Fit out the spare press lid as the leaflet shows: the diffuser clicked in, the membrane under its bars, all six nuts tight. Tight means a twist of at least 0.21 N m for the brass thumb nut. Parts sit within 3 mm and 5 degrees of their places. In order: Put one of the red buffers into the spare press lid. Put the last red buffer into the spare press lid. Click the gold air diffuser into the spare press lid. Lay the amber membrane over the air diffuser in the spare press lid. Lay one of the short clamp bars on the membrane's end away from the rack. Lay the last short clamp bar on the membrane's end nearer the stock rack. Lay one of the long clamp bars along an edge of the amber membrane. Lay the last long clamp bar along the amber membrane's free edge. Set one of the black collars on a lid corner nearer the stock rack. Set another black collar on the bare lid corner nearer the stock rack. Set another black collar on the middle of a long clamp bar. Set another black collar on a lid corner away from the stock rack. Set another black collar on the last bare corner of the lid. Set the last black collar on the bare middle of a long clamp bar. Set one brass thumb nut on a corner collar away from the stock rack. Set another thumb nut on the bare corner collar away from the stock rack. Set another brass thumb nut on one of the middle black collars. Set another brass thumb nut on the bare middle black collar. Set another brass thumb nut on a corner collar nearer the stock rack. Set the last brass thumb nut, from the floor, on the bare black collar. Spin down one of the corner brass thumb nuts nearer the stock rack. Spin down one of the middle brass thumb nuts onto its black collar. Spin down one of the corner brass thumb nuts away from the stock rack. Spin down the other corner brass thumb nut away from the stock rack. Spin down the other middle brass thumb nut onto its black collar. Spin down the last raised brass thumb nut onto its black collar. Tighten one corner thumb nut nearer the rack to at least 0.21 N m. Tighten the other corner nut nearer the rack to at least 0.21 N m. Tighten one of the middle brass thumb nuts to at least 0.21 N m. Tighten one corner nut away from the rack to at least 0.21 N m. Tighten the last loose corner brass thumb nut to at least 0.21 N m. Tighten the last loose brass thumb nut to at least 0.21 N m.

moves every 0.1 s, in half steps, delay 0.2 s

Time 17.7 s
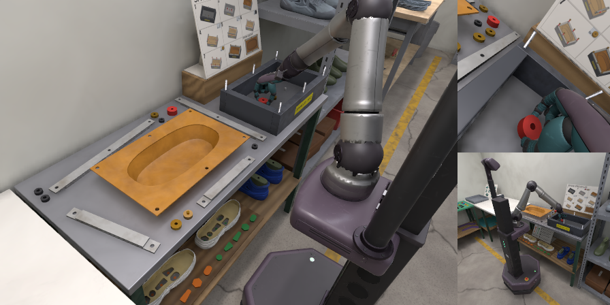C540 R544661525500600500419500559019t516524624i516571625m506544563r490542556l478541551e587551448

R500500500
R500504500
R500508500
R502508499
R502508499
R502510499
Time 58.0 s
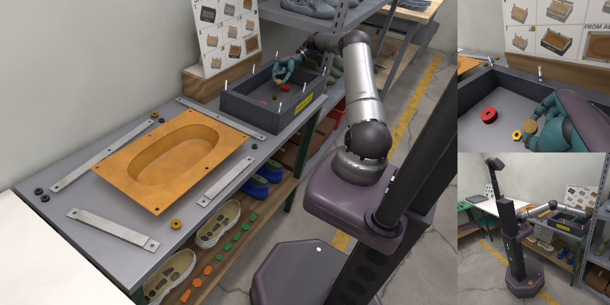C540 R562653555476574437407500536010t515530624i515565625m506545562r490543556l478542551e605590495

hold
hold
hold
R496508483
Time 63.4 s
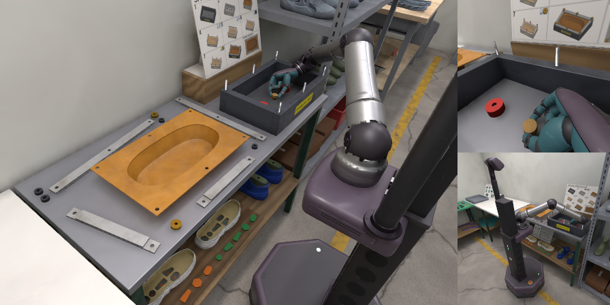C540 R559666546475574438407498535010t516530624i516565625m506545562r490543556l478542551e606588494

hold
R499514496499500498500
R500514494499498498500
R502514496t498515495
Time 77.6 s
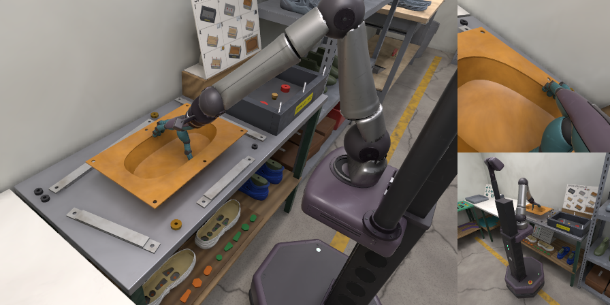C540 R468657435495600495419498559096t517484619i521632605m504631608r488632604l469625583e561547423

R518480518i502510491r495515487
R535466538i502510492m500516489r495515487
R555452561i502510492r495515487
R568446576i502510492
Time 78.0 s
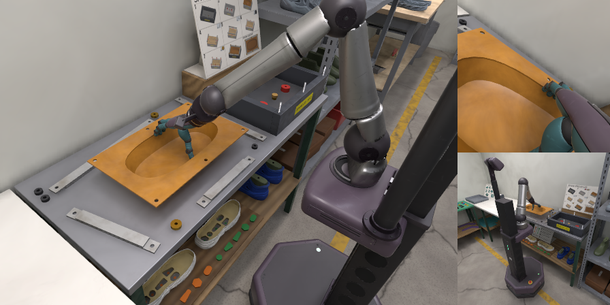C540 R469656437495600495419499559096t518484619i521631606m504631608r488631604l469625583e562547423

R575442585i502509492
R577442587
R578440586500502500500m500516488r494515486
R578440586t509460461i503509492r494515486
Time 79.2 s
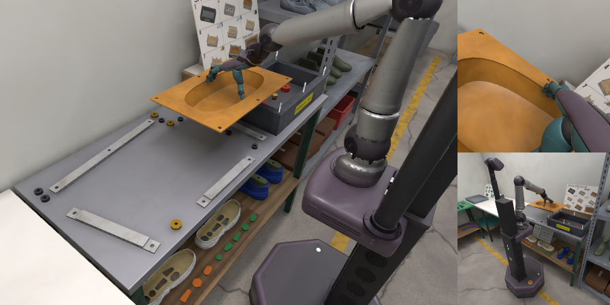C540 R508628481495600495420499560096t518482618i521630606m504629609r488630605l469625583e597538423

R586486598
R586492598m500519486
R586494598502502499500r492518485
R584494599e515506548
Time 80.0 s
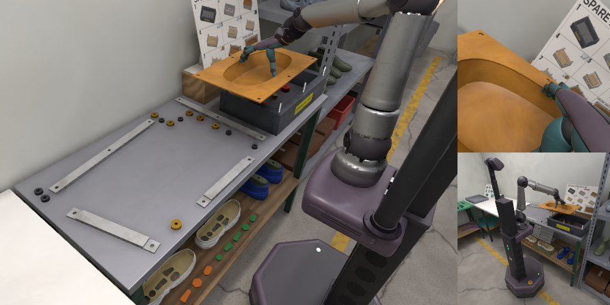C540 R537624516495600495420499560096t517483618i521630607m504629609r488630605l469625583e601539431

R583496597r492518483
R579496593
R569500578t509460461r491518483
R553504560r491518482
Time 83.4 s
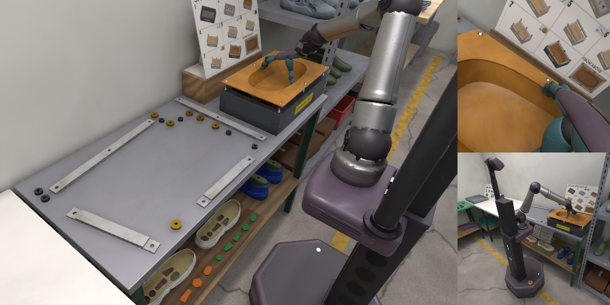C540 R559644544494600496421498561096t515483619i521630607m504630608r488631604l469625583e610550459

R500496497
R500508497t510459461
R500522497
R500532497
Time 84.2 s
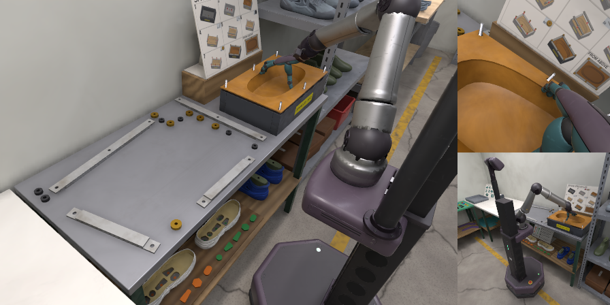C540 R559651544494600496421498561096t515484619i521630607m504630608r488631604l469625583e611552461

Ri504507494
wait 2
Rt503479490i501490509m500495507r498494507l503491511
R500498497t501492498i500488510m500490509r500489509
Rt500495498i500487510m500487509r500487510l502491509
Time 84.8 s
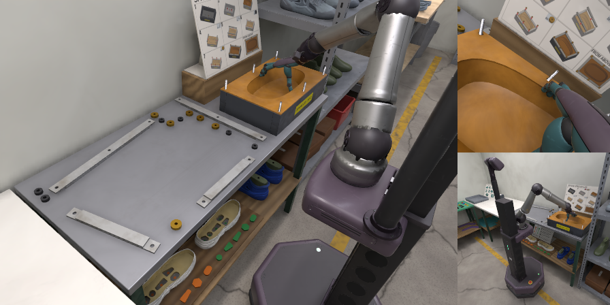C540 R559653544494600496421498561096t515484619i521630606m504630608r487631604l469625583e611553463

R505500496t500505503i499486509m500485509r501485509l500489509
R505498496t500509504i500495503m500497501r501493504l500497503
Rt500514505i500497501m500499500r500496502l500499500
R500496497t500517504i500497500m500499499r500498501l500501499
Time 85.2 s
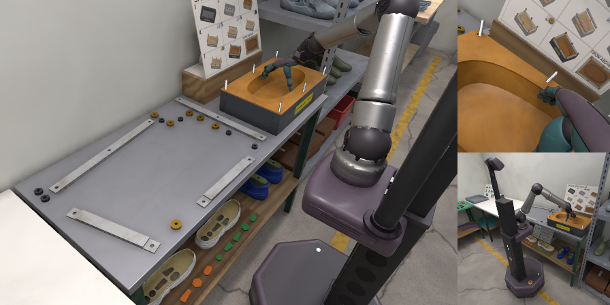C540 R559652544494600496421498561096t515481620i521616619m504616620r487617616l472611598e611553463

Rt500516503i500495501m500497500
R500494497t500491498i500499502m500496503r500496503l499499501
Ri500502501m500498503r500497502
R502494499i500499502m500498503
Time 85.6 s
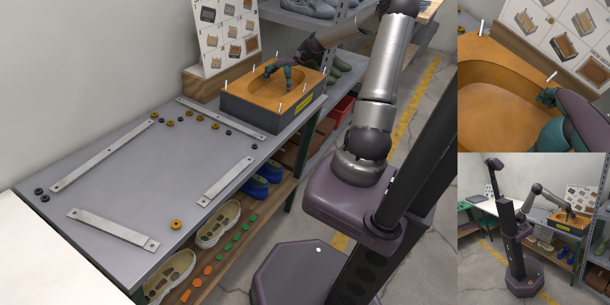C540 R559652544494600496421498561096t515500625i521610620m504614620r487612618l473607601e611553462

R502492499t500498499i500497501m501500500
R502480499t500499499i500497501m500497501
R500466497
R500452497
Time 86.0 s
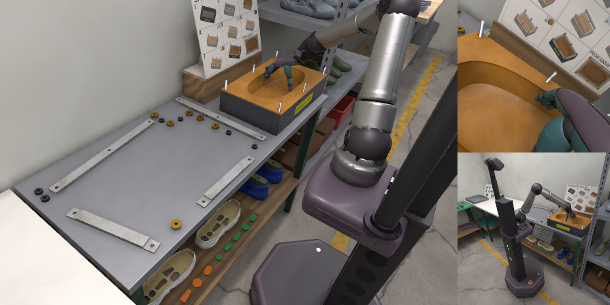C540 R559651544494600496421498561096t515487623i521609623m504611623r487609620l472606601e611552462

R500448497t500499500m500499501
R502460499
hold
R500492497
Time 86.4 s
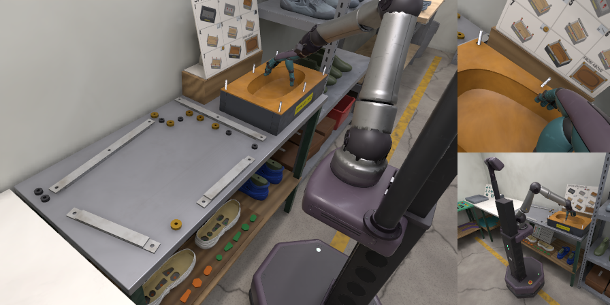C540 R559644544494600496421498561096t515486622i521608623m504609624r487609620l472606601e610550458

hold
R500498497
hold
hold
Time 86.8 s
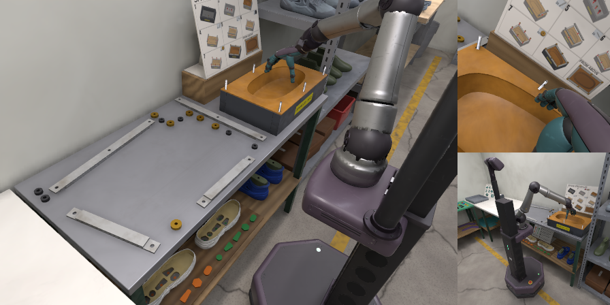C540 R559642543494600496421498561096t515485622i521608623m504609624r487609620l472606601e610549457

R500500497
hold
R499500496
hold
R500498497
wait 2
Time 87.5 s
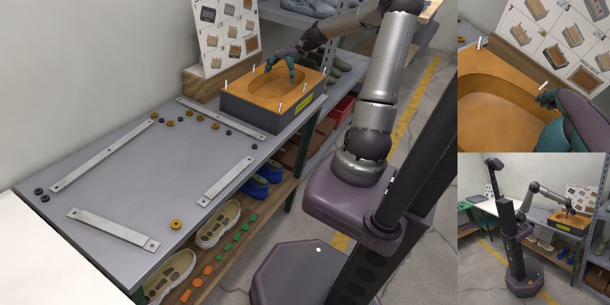C540 R559642543494600496421498561096t515485622i521608623m504609624r487609620l472606601e610549457

hold
Rt500501500i501499501r500491502l500499500
Ri502498501m501499500r500466498l502479507
Rt500502501m502498501r501440475l505448499
Ri502498501m502498501r502445451l507438471
Rr505472453l505461455
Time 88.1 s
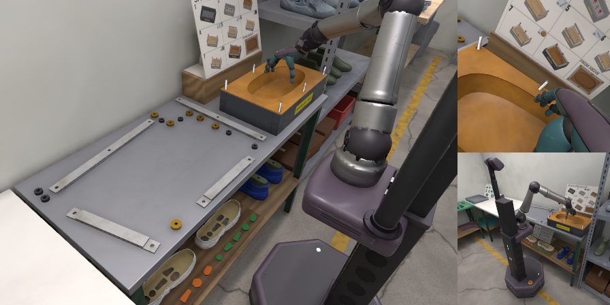C540 R559642543494600496421498561096t515486622i522607624m504608624r487582620l473591607e610549457

Rr502494476l503488464
Rr500499494l501499487
Rr500500496l501500495
R493498485500496500500t500511501i500489501m500488500
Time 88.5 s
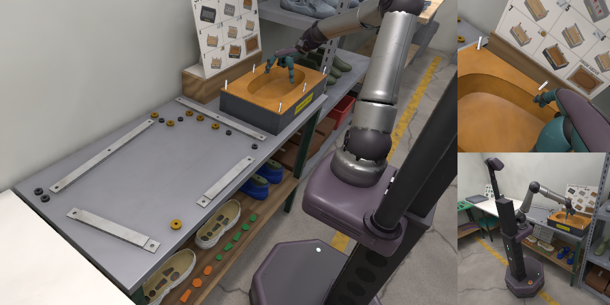C540 R559642543494600496421498561096t515488623i524606624m506606625r490540570l478539563e610549457

R476498463502488499500i500488501
R455496435502480499500t500514501i500488500m500488500r500500499l500500499
R438496411503474500500t500512500i500489500m500488500
R429496398500470500500t500512500i500489500m500488500
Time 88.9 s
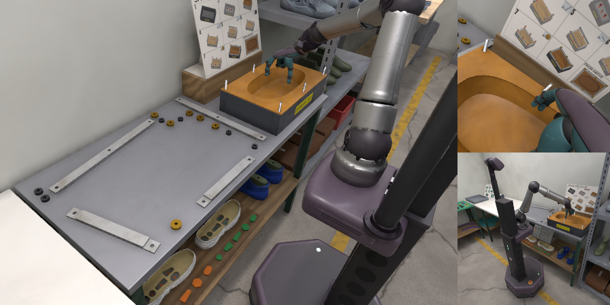C540 R557642540495600496418498558081t515498624i524594626m506595625r490540567l479539560e609549456

R424498392500468500500t500512500i500489500m500488500
R422500390500466500500t500511500i500489500m500489500
R422500390502466499500t500503500i500499500m500498500r500500499
R424500389502466499500t500501500i500496500m500496500
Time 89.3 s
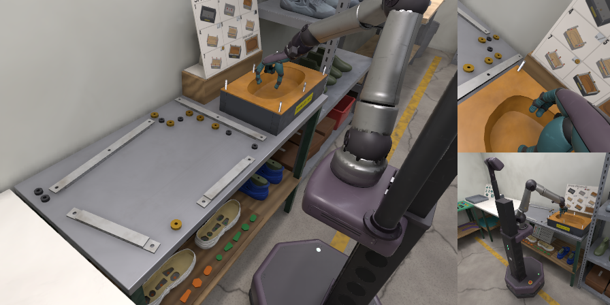C540 R544642522495600496409498542052t515513625i524580626m506580625r490540566l479539560e608545450

R424500389500468500500t500499500i500498500m500499500
R424500389500468500500t500506499i499494499m500496499l500500499
R424502392501466502500t500503500i500499500m500498500l501500500
R424504392501466502500t500505500i500497500m500497500
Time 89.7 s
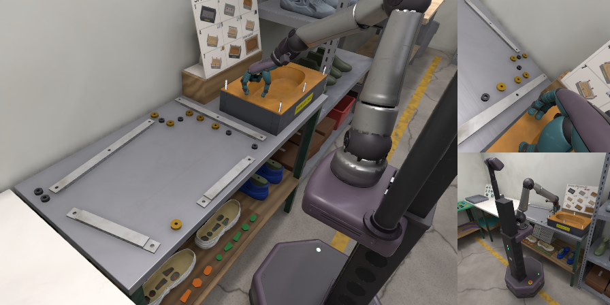C540 R530642503497600496403498523044t515516625i524575626m506576625r490540566l479539560e605543444

R424506392500466500500t500499500i500501500m500501500r500500501
R424506392500468500500t500499500i500501500m500501500
R424508389501468502500
R425510390500468503500
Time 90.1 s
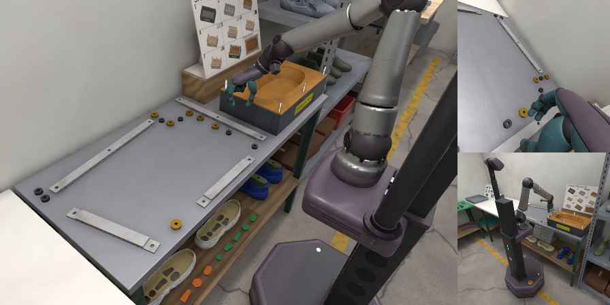C540 R516643484498600496400498502039t515520624i523573625m506574625r490540566l479539560e601542442

R424508392500466503500
R424508392501466502500
R424508392501466502500
R424508389501468502500
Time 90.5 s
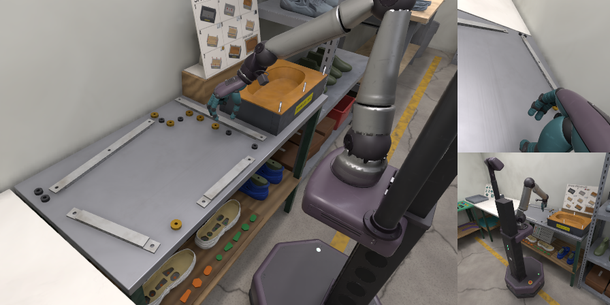C540 R502645464498600496402497482040t515519624i524574625m506575625r490540566l479539560e596543445

R425508390500468500500
R425508390501468502500
R424510392501466502500
R424508392500466503500
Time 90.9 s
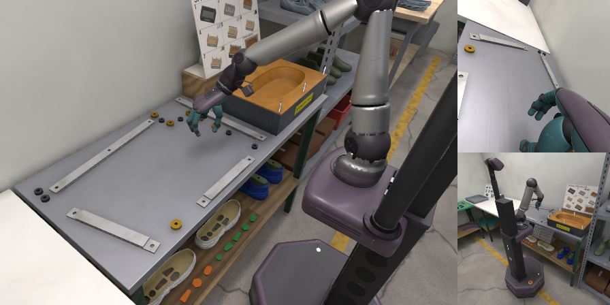C540 R488646445499600497407498462040t515519624i524574625m506575625r490540566l479539560e587545448

R425508390500468503500
R426508392501468502500
R426508392501468502500
R424508392501468502500
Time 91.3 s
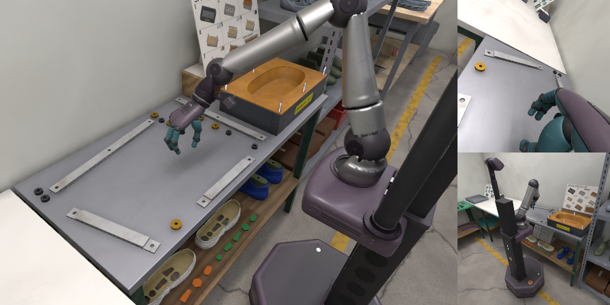C540 R474648426499600497417497444040t515519624i524574625m506575625r490540566l479539560e573550451

R424508392501468502500
R425508390501466502500
R426508392500466503500
R426508392500468503500
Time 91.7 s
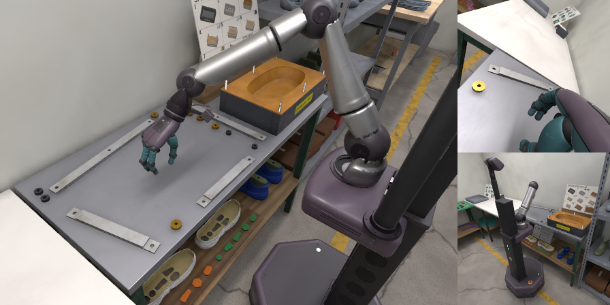C540 R460650407500600498430498429040t515519624i524574625m506575625r490540566l479539560e556557448

R426508392501468502500
R426508392501468502500
R428508394501468502500
R436516407500472500500
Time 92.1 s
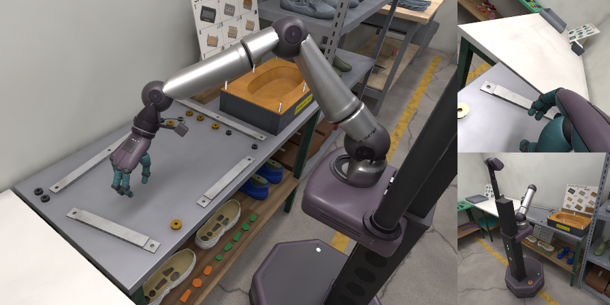C540 R446652387500600498446498416040t515519624i524574625m506575625r490540566l479539560e539568441

R453528430500478500500
R471530457498486501500
hold
R498506494500498503500
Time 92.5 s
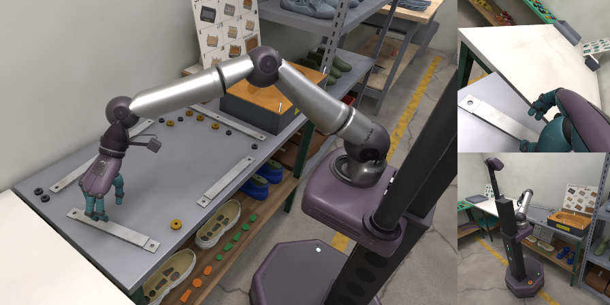C540 R435656372500600499461499408040t515519624i524574625m506575625r490540566l479539560e525583430

R502498499
hold
hold
R501516502
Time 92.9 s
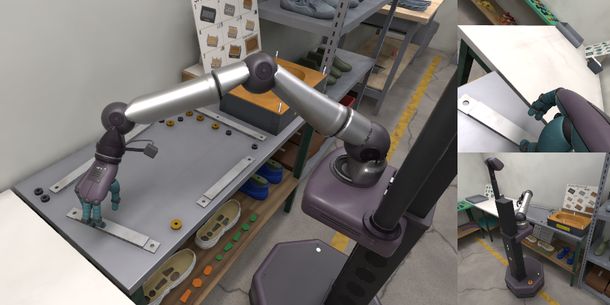C540 R434657370499600499463499407040t515519624i524574625m506575625r490540566l479539560e523586428

R503536503
R503554503
R503558503t500505500i500495500m500495500
R504552502
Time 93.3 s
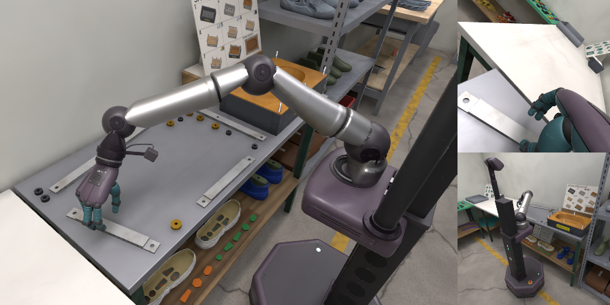C540 R434661370499600499462498407040t515519624i524574625m506575625r490540566l479539560e522588428

R504540502t500505500i500495500m500495500
R503522500t500504500i500495500m500495500
Rt499504500i500495500m500495500
Rt499499500i500495500m500495500
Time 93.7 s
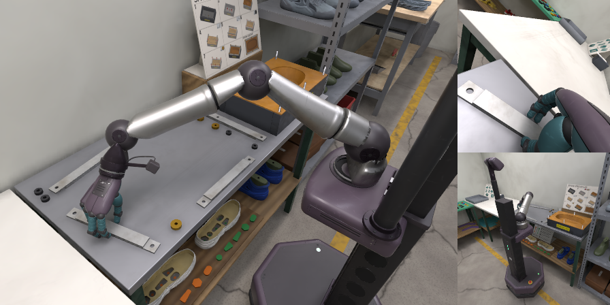C540 R434670371499600499462498407030t516524624i524569625m506569625r490540566l479539560e521592428

Rt500504499i500498499m500499499r500500499
Rt501513497i499495498m500496498r500500498l500500498
Rt502521494i499492497m500493497r500500497l500500497
Rt502521494i499491497m500492497r500500497
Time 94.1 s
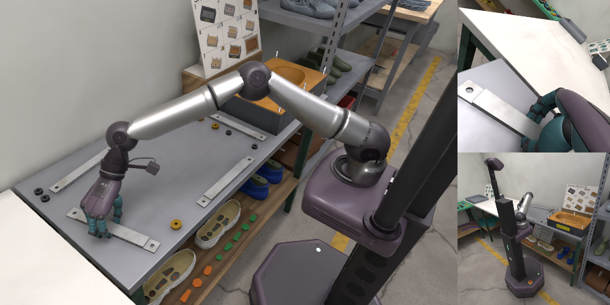C540 R434670370499600499462498407027t515524624i524566625m506566625r490540566l479539560e520592428

R504496502i499490498m500491497r500500497l501500497
R507472505r500500497
R513448515t501519495i498490497r500500497l501501498
R532436544498502501500r500500497l500500498
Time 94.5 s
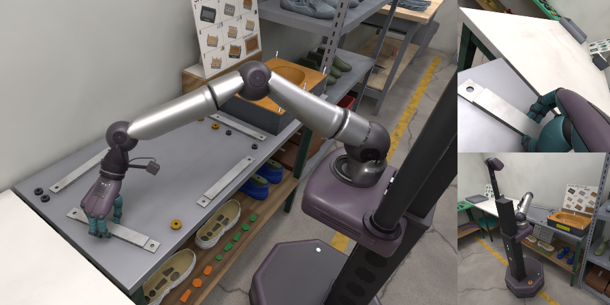C540 R434670371499600499462499407025t516526624i524566625m506566625r491540562l479539556e520592428

R554440572500504500500
R568452595500504500500r499501498l500500498
R574458600500506500500
R574464602
